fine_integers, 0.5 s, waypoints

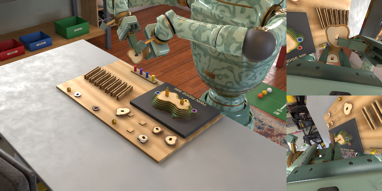R 481 -107 213, 11 75 -65, -10 -64 -76, 5. L 451 -87 209, -9 -64 -76, -11 -75 65, 32. Base. Camera 1154 757 755, -53 -64 -56, -78 62 3
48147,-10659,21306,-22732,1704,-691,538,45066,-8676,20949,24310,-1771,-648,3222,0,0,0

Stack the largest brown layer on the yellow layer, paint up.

48100,-10638,21377,-22685,1758,-809,2780,45080,-8632,20948,24315,-1710,-662,0,3,7,1
